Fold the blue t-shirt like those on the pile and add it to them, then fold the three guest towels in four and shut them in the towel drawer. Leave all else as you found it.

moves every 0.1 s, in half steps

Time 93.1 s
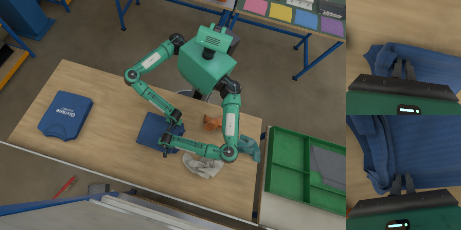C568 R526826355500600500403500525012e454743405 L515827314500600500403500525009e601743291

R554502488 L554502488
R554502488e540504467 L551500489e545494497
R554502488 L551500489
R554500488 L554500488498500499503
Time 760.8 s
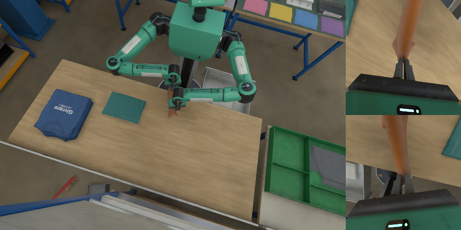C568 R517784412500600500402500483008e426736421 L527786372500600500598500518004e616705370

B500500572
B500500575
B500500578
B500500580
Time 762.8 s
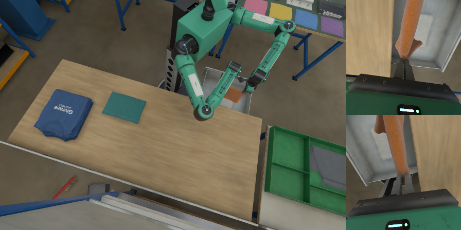C568 R615784426500600500470500405008e563736349 L655786416500600500529500596003e698705493

B500500525
B500500518
B500500510
hold
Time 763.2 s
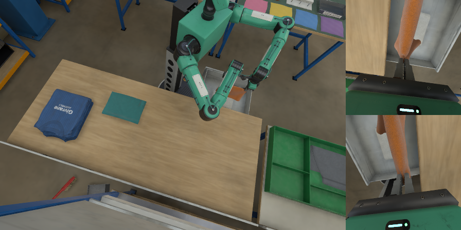C568 R618784429500600500474500403008e572736350 L659786421500600500525500597003e698705501

hold
hold
hold
R499504502495498502500 L499504502495500502500
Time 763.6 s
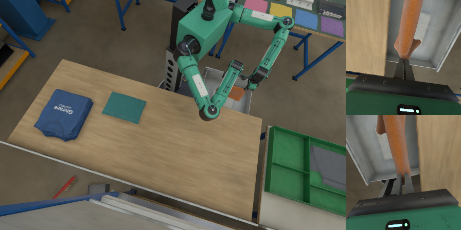C568 R618784429500600500474500403008e572736350 L658786420500600500525500597003e698705501

R499512502489498503500 L499512502489500503500
R501520503485500503500 L501518503485498503500
R501524503479500505500 L502524501479498505500
R500528500477498506500e547484523 L500528500477500506500
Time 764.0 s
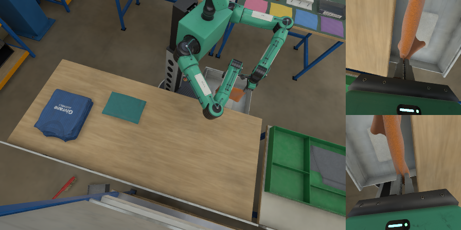C568 R618789429497599487475487404008e578736353 L659791420497599488525513596003e700709506

R500530500476498507500e553466524 L499532502476500507500
R500532500474500506500e557462529 L500534500474500506500
R500534500474500506500e559462534 L498536499474500506500
R498534499474500506500e559466539 L499534497474500506500
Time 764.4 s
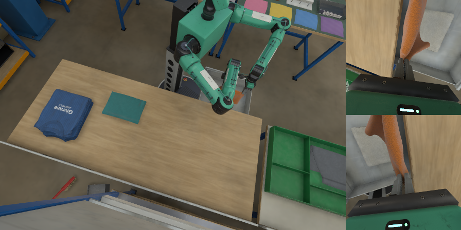C568 R619796429492595469476468408008e590729360 L658798420492595470524532592003e703717515

R498534499477500506500e555470541 L499534497474500506500
R498536499477500506500e557468547 L498536499474500506500
R496536498474500506500e559474555 L498538499474500506500
R496538498474500506500e551496553 L498540499474500506500
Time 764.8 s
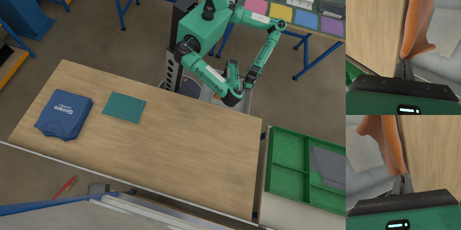C568 R618805428488587452478450416007e603723371 L658807419487587452522549584003e704727524

R497538496474500506500 L499540497474500506500
R497540496476500507500 L497540496474500506500
R496540498476500507500 L497540496474500506500
R496538498477500506500e536520556 L497538496475500505500
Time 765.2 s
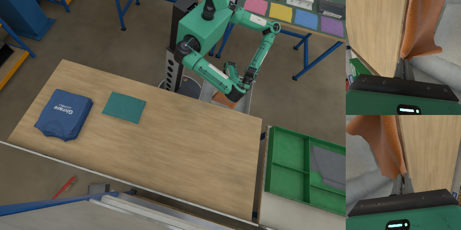C568 R618814428483576437481435427007e611728381 L658816419483576437519565573003e703739532

R496536498478500504500e538504559 L499536497477500506500
R497528496482500504500e530504550 L498530499482500504500
R496520498487500502500 L496520498487500502500
R496510498 L496510498493498501500
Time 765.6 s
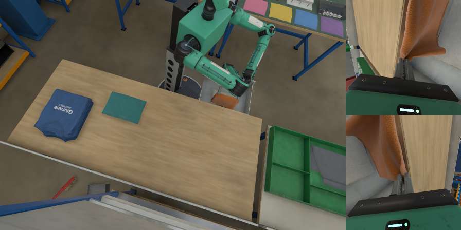C568 R618820427482567428483426435007e617730392 L658822418481567429517574565003e700749538

hold
hold
R497498501499500502500
hold
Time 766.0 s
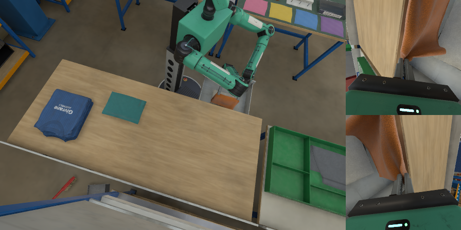C568 R618820427482567428483426435007e617730392 L658822418482567428517574565003e700751539

hold
R498498499
hold
hold
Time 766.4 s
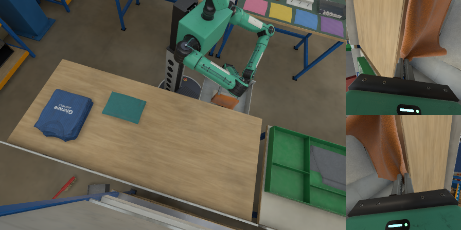C568 R618820427481567428483426435007e617730392 L658822418482567428517574565003e700751539

L498498499497502501500
hold
L498498499500500500500
hold
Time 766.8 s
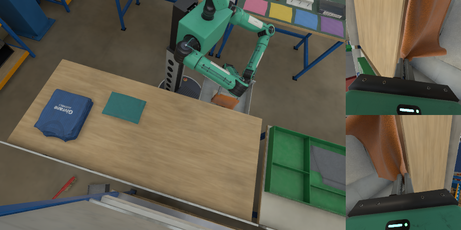C568 R618820427481567428483426435007e617730392 L658822418481567428517574565003e700750538

hold
hold
L497498501
hold
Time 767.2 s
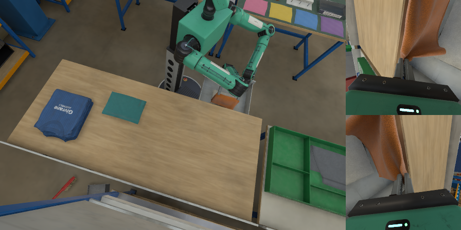C568 R618820427481567428483426435007e617730392 L658822418481567428517574565003e700750538

hold
R496500498 L496500495
R497500494 L494502490
R495502488 L492504485
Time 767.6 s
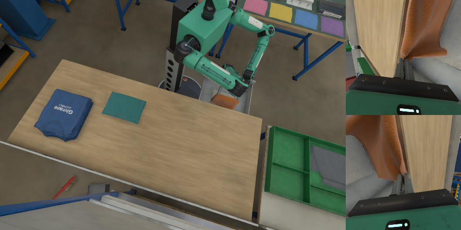C568 R618820426481567428483426435007e617730392 L658823417481567428517574565003e700751537

R496506486 L493508480
R495508488 L492512477
R495510488 L493514476
R495514488 L493516480
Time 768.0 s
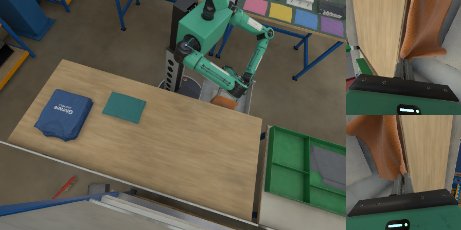C568 R618822424481567428483426435007e616731390 L657825413481567428517574565003e699753532

R496518491 L493520483
R497522496 L496524491
R498524499 L497526496
R497526501 L498528499
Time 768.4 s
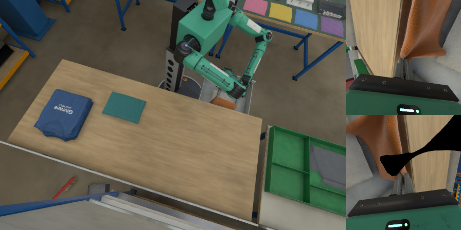C568 R618828423481567428483426435007e615734390 L656832410481567428517574565003e697757530

R498526504 L499528502
R501522512 L498522508
R502516517 L501514514
R502510522501500498500 L505506521
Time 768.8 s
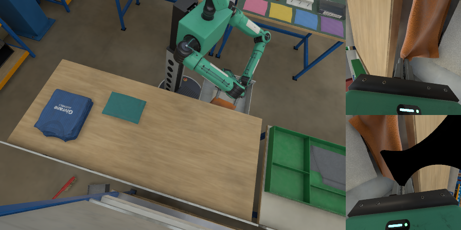C568 R618833425481567428483426435007e616739393 L657836412481567428517574565003e696759531

R504504522 L506502526501500498500
R506498523e510500519 L505500528
R504498522 L505498528
R504500522 L504498530502500501500
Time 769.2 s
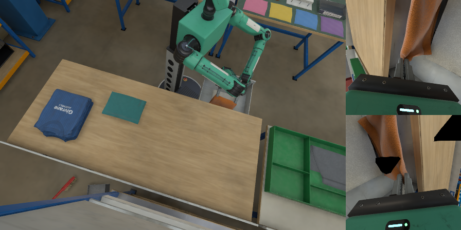C568 R619833430482567429483426435007e618740397 L658837419482568429517574565003e697758536

R503500524503500499500 L504498530
R503500524 L505500528
R503502524 L505500528501500498500
R503502524 L507502529
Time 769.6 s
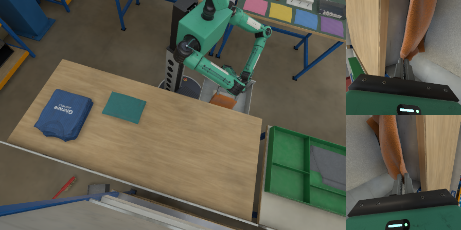C568 R621834435482568429483427434007e619742400 L660837424482569430517573566003e698756541

R505504525503500499500 L505502528
R506504523 L505504528502500501500
R503506524503500499500 L505506528503500499500
R503506524 L505506528503500499500
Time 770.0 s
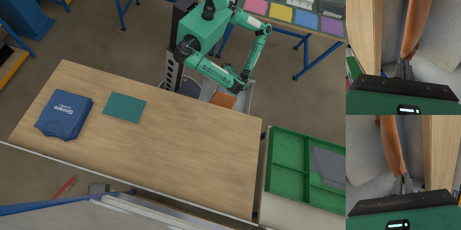C568 R622835441482570431483429432007e620744404 L662838431482570431518572568003e698755546

R505508525503500499500 L505508528503500499500
R505510525 L505508528503500499500
R505512525504500497500 L504510527503500499500
R504512522504500497500e504506518 L503510524504500497500
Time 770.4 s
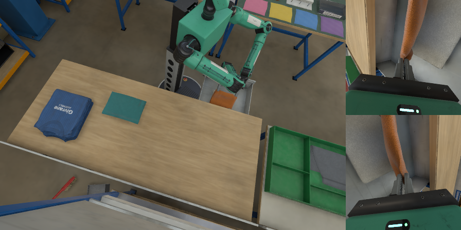C568 R623837446482571432482430431007e620747408 L663840437482571432518570569003e698753550

R503512520505500498500 L503512520504500497500
R502512517 L504510518503500499500
R501510512e493520501 L502508513
R499504506e493518496 L501504507
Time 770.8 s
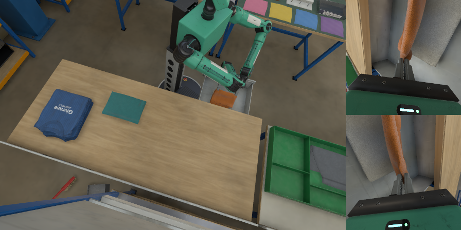C568 R624840450483573434482431430007e620749410 L664843441482573434518569570003e698753552

hold
L497498501501500498500
hold
hold
hold
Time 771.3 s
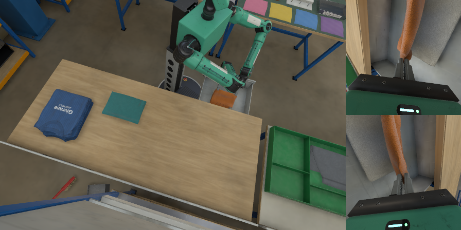C568 R624840450483573434482431430007e620750410 L664843441483573434519568571003e698753552

R498504504503500499500 L498502504502500501500
R500508509505500498500 L500508509503500499500
R501512514505500498500e494516503 L502512513504500497500
R502516517505500498500e489528503 L504516518505500498500
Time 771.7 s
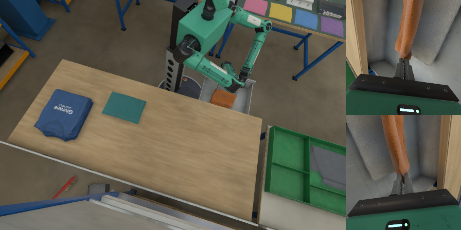C568 R625843452483575436481433428007e619752411 L665845443483575436519567572003e698752552

R503520520505500498500e486536501 L503520520505500498500
R503524520508500498500e488532505 L503522520506500497500
R503524520508500498500 L503524520508500498500
R503524520508500498500 L503524520508498498500
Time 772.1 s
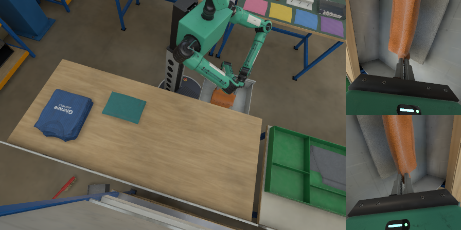C568 R626847456484577439481437425007e617758412 L666850447484577439520563575003e698752552

R504524518508500498500e486530504 L504524518508498498500
R502524517508500498500e479540498 L504524518508500498500
R500526516509500496500e482532499 L502526517508500498500
R501526514509500496500e488522505 L503526515508500498500
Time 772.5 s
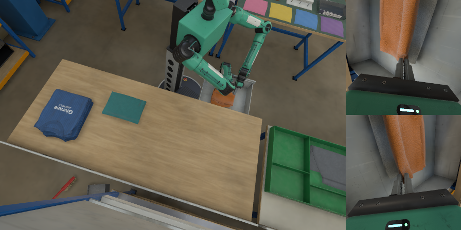C568 R627853460485581443479441422007e613765412 L667856451485581443520559578003e698753552

R503524515508500498500e489522508 L501524514508500498500
R502524513505500498500e487526507 L501522514506500497500
R499518511505500498500e485526503 L501518510505500498500
R499512506e487522500 L499512506
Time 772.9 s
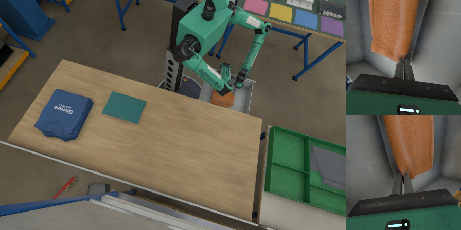C568 R628859463486584447479445419007e611770414 L668861454486583447521555581003e698754551

R498506504 L499506502503500499500
hold
hold
hold
R498500499500500500507 L497498501500500500511
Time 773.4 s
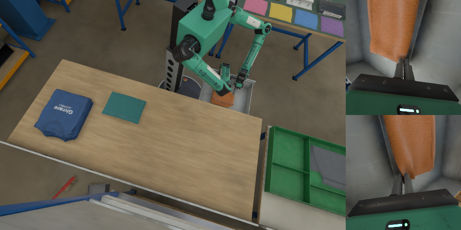C568 R628859463486584447479445419007e610772414 L668862454486584447521554581003e698755550

R498498499
hold
L496496498
hold
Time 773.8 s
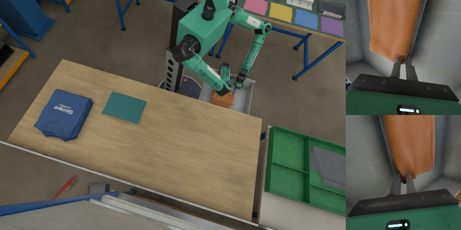C568 R628859463486584447479445419014e610772414 L668862454486584447521554581014e698754550

hold
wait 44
R497498501500500500510 L497498501500500500510
R497496501 L497496501
R497492501501500498510 L498494499
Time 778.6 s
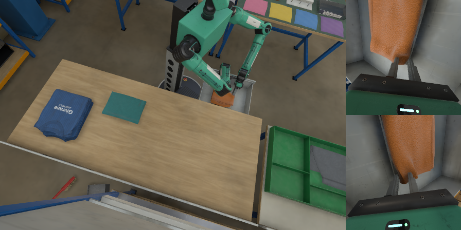C568 R628859463486584447479445419024e610772414 L668862454486584447521555581024e698754550

R500488504 L500488504
R501482510500500500503 L501482512501500498504
R501472514502500501500 L502472517
R502462517503500499503 L502462517503500499503
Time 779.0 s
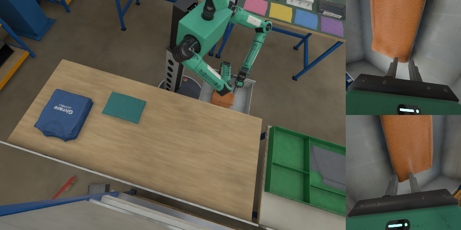C568 R628855465486584448479446419029e611770414 L668858456486584448521554581028e699752553

R501458507509500496500 L500454504508500498500
R498456495516502495503 L498450487516502495503
R499458481519502494500 L494450474522502494500
R498460478519502494500 L494452469522502494500
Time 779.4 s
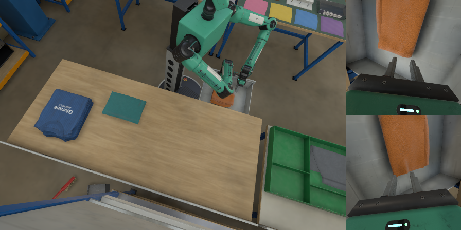C568 R629846464489589457476455414035e610766405 L669848455489589457523545586034e702743548

R498460478519502494500e486472438 L496454470519502494500
R498458478519500494504 L497452471519500494504
R502456476519500494500 L498452470519500494500
R501456473518502496500 L500452466519502494500
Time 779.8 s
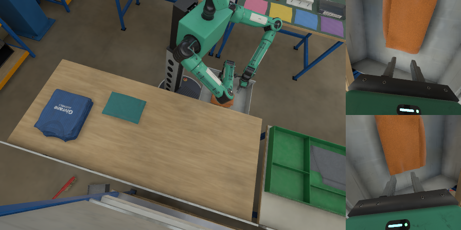C568 R629837460493595470474470408039e606760391 L669838448492595470526531592038e704734536

R505456471518502496500 L503452465518502496500
R507456470516502495503 L506454467516502495503
R507458470515502497500 L507456470516502495500
R506462472514500496500 L508460473515500497500
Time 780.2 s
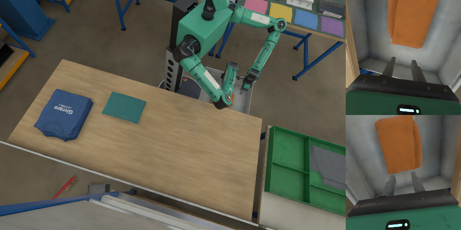C568 R631828454495598481472481406042e600755379 L670830442495598481528519594041e704726524

R504468475512500495500 L507468474511500497500
R503476481508500498500e482480470 L506476481509500496500
R501484489505500498500 L503484490
L500492496
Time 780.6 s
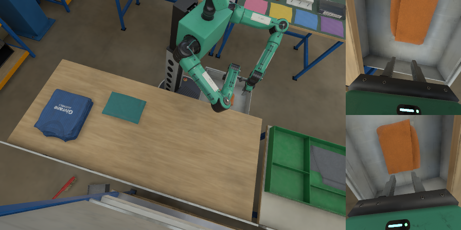C568 R632822449498599490472490405042e596751372 L672823437497599490528511595041e704722518

hold
hold
hold
hold
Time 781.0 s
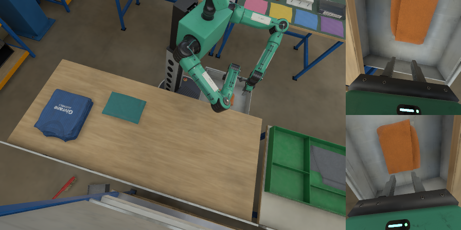C568 R632822449498599490472490405042e596752372 L672823437497599490528511595041e704722518

R496510498
R495522497502500501494
R491534495504500500500
R489542494504500497495
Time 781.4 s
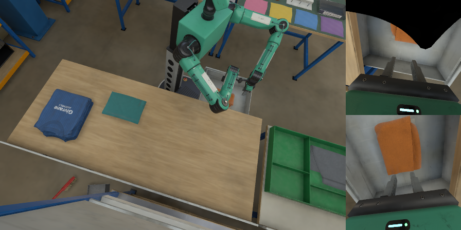C568 R632827448497600491472491404036e594754372 L672823437497599489528511595041e704722518

R489548492504498497500
R489550492505498498495
R488554493505498498500
R488554493505498498495e481520497
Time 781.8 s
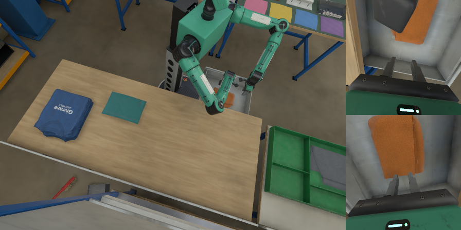C568 R629840446499600495473495404021e589760371 L672823437497599489528511595041e704722518

R489552492
R489550492504498497496
R488550493505498498500
R489546494
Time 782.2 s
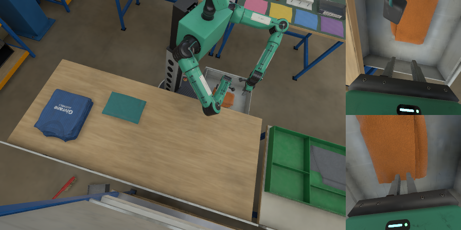C568 R627850445499600498475498403017e584765370 L672823437497599489528511595041e704722518

R492534493503500499500
R493524496
R496512498501500498500
R497504501501500498497
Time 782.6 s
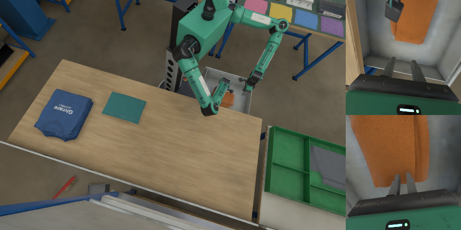C568 R626856444500600500475500403015e582768370 L672823437497599489528511595041e704722518

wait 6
R499498502
hold
hold
R500498500
hold
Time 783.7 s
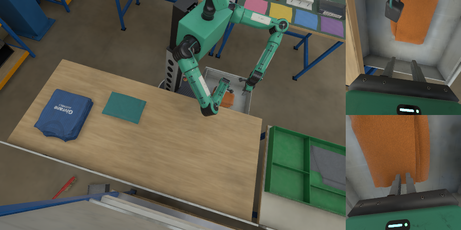C568 R626856444500600500475500403014e582768371 L672823437497599489528511595041e704722518

R499500502
R496510503
R495518504
R495518504e503506506
